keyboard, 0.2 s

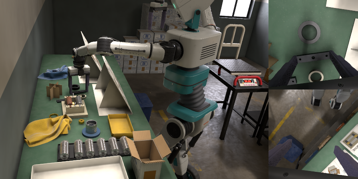R 186 372 1818, 0 100 0, -69 0 -73, 128. L -289 754 1500, 0 100 0, 86 0 51, 96. Base. Camera 769, 4 43 90, 100 -9 0

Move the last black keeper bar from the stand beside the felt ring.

L> z14
